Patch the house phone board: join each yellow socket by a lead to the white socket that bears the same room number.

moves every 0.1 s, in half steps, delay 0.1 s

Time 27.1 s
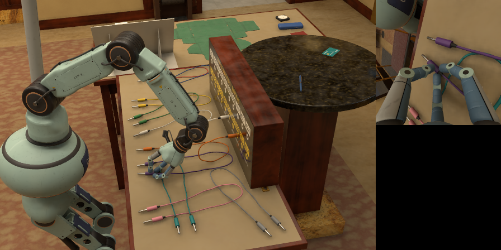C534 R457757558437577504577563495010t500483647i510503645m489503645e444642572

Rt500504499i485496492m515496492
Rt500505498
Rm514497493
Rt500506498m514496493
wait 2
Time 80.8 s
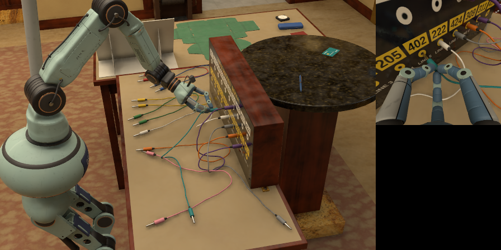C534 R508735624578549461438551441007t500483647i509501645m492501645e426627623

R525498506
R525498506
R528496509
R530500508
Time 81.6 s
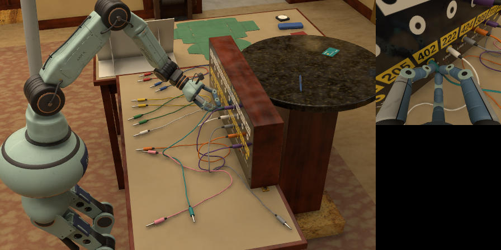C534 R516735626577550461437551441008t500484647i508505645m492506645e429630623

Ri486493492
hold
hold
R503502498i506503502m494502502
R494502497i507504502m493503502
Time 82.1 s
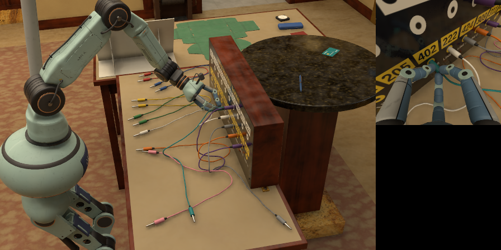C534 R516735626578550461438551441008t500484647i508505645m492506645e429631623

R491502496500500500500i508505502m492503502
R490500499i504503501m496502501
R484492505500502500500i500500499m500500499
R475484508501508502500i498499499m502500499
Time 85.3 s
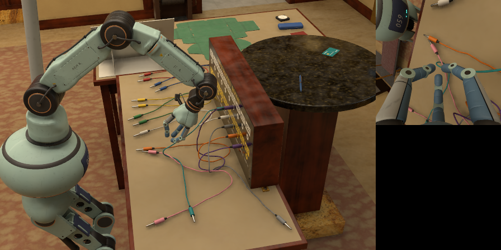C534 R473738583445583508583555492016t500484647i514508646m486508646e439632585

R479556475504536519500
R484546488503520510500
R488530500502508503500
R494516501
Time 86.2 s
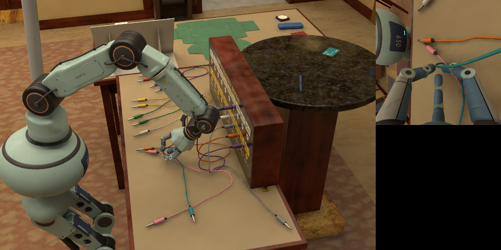C534 R468751578439575526569567471016t500484647i514508646m486508646e445643576

hold
R488500512499498498500
R475498521497496495500
R465500532495494491500
R461508537495492491500
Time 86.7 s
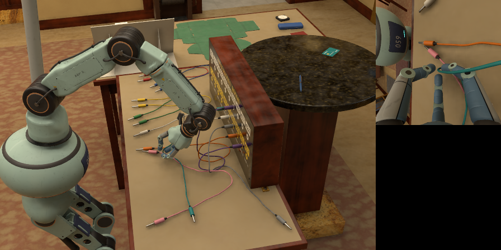C534 R464751581440577524571564471016t500484647i514508646m486508646e444640578

R469520530498494492500
R481530518499496494500
R491526508
R498516504
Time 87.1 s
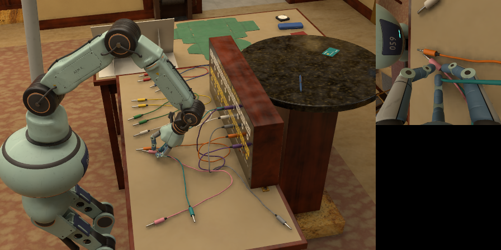C534 R458756587443580520575560473016t500484647i514508646m486508646e441636582

R500508500
hold
hold
Ri501503501
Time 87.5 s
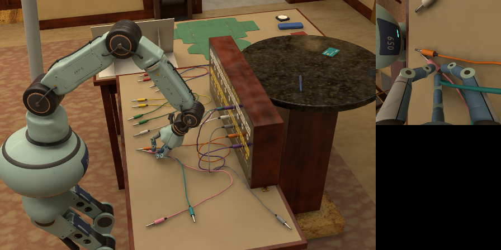C534 R458757587443580520575560473014t500484647i513506646m487506646e442637582

Ri490496498m509496498
Ri480490489m520490489
Ri482491490
Rt500501499i486495492m515494491
Rt500503498i487498493m515496492
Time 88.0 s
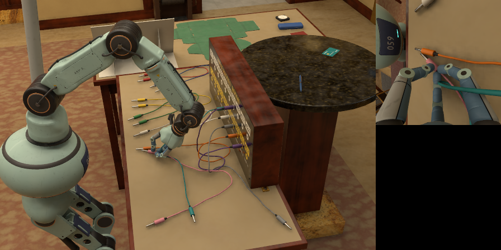C534 R458757587443580520575560473007t500482648i508501644m492501644e442637582

Ri487498494
hold
hold
hold
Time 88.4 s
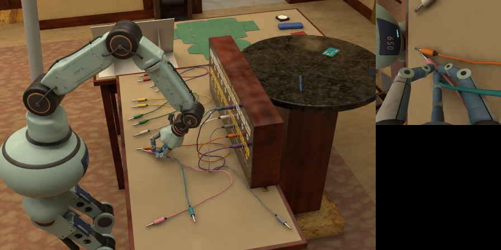C534 R458757587443580520575560473006t500483646i509502645m493501644e442637582

hold
hold
Rm513498493
R500496500
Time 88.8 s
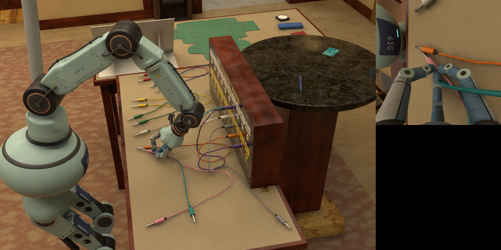C534 R458757587443580520575560473005t500484646i509501645m494500644e442637582

R500482500t500501500
R502464496498506501500
R507436489497518502500
R516418477496532505500
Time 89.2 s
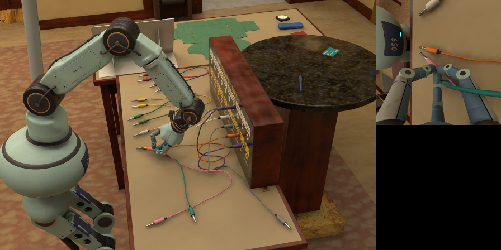C534 R459751586444580521574560470003t500485646i507501644m494501644e440635582

R525420464492550510500
R535434452491566512500
R538450446492574514500
R538464443493578516500
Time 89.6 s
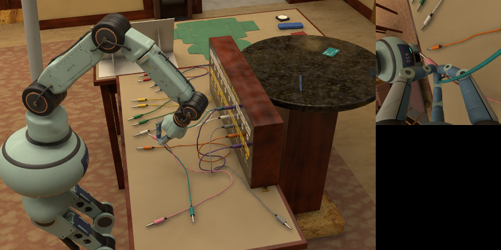C534 R465735578451578538551562440003t500485646i507501644m494501644e434628576

R539476445495580519500
R539482445498580520500
R538486446499580519500
R538488446503578517500
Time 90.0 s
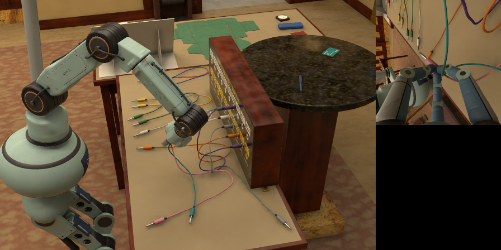C534 R475730567470574560500563422003t500485646i507501644m494501644e433630564

R538488446505580516500
R539488447506580515500
R540490449509582516500
R541492448513582514500
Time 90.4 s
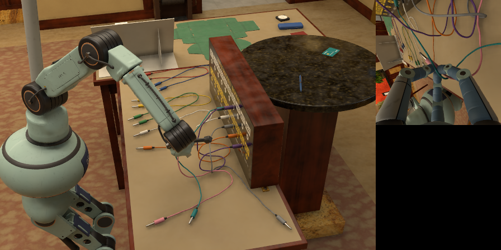C534 R484727556501569572449562441004t500485646i508501645m494501644e429631554

R543494451513580511500
R551498456514578508500
R560504465515576505500
R571514470514574504500
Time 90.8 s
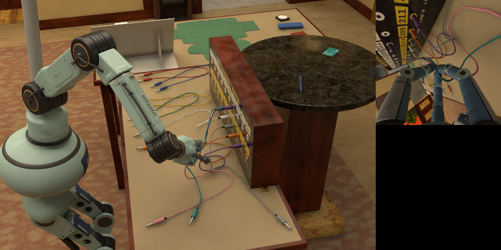C534 R496726546537563568421560487005t500483647i508500645m495502644e425630549

R581526488513562502500
R583534503509546499500
R570534512504528500500
R549528516500512500500
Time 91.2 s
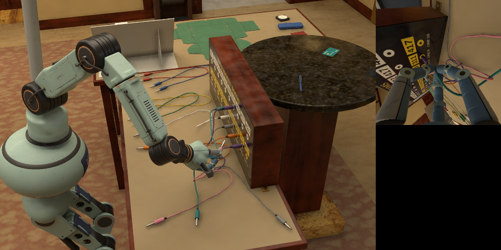C534 R513732543561559553423558525002t500484647i507500644m497502643e428632550

R530518515499504498500
R512510509
R505504504
hold
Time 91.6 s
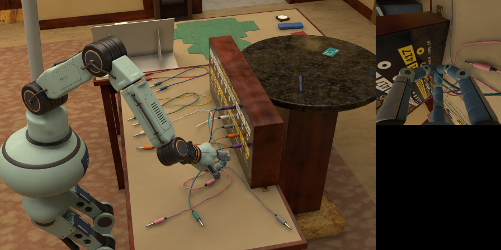C534 R518735545563558551424558527002t500484647i507500644m497502643e431636551

hold
hold
hold
hold
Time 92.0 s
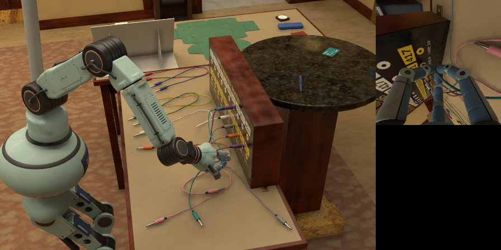C534 R519735545563558551424559527002t500484647i507500644m497502643e432636551

hold
hold
R492500502497498502500
R484500505493498504500
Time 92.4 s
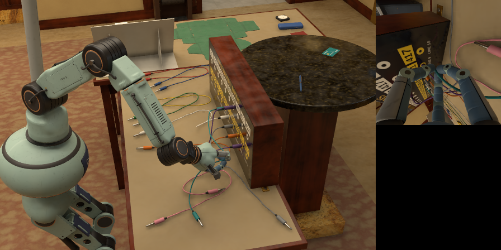C534 R518735545563559551424559527002t500484647i507500644m497502643e432636551

R470502508488496507500
R457506514483492510500
R447508517479490512500
R446510518477490516500
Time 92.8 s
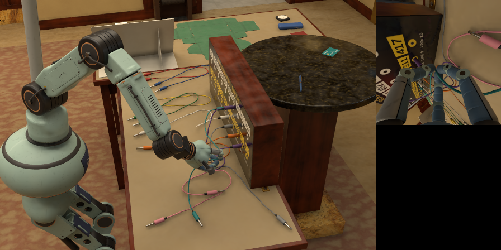C534 R511736548557567547419556518002t500484647i507500644m497502643e429631554

R445512521475490517500
R444514523475490517500
R446516522476492519500
R448518521474494520500
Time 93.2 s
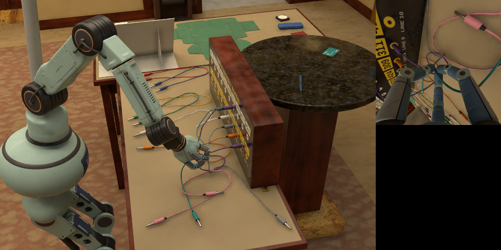C534 R498740552546581537413548502002t500484647i507500644m497502643e424623561

R450520525474494520500
R451522527474494520500
R451524527475496521500
R451526527475496521500
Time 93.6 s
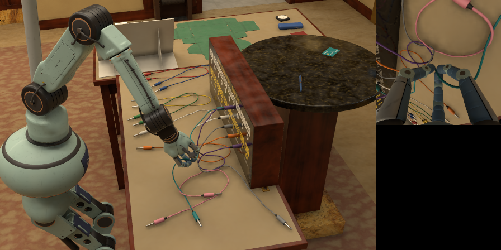C534 R487744557532592523407535491002t500484647i507500644m497502643e421618568

R457526525476496519500
R463524524478498518500
R472520519483500515500
R480516514488500512500
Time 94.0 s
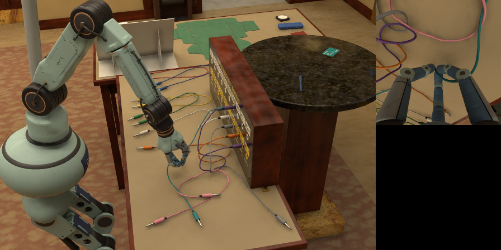C534 R478750561519598507403520484002t500484647i507500644m497502643e421616575

R488510507
R495504503498500504500
R497502502
hold
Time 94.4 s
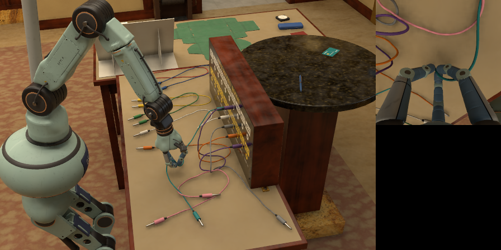C534 R475752563515599503402515484002t500484647i507500644m497502643e422616577

hold
hold
hold
Rt500490500i517514502m481511504
Rt500486500i522518502m480512504
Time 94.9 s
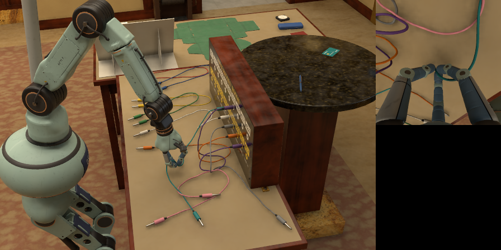C534 R475752563514599503402515484002t500484647i507500644m497502643e422616578

Rt500487500i521516502
Rt500496500i508505501
Rt500501500i499499500
hold
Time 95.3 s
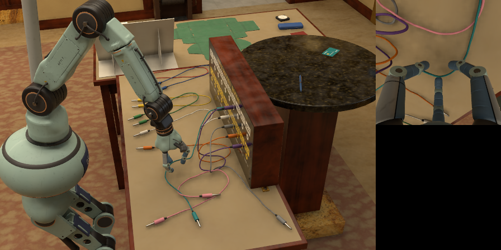C534 R475752563514599503402515484042t500470647i527516647m478513647e422616578

hold
hold
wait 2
R500498500
R500494500
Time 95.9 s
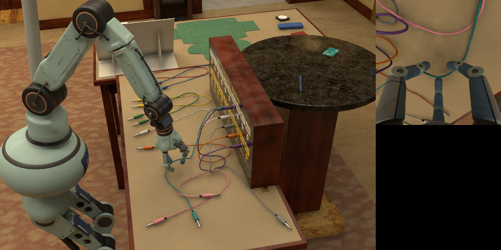C534 R475752563514599503402515484039t500472647i524514646m477514647e422616578

R501486497
R502478496499500498500
R504472495
R507470491501500497500
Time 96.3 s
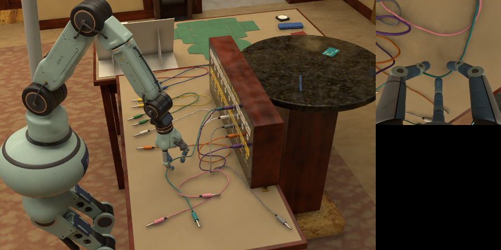C534 R475749562515599503403515483039t500472647i524514646m477514647e420615578

R509472488501500497500
R510474485501500495500
R508480486
R507484489501500497500
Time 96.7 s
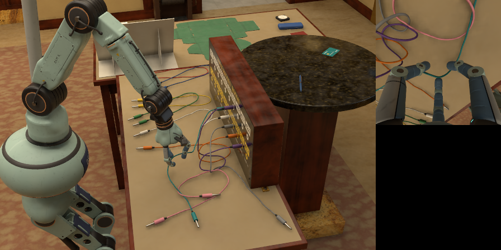C534 R477743560518598503403518484039t500472647i524514646m477514647e416612578

R507490491501500497500
hold
hold
R500500500
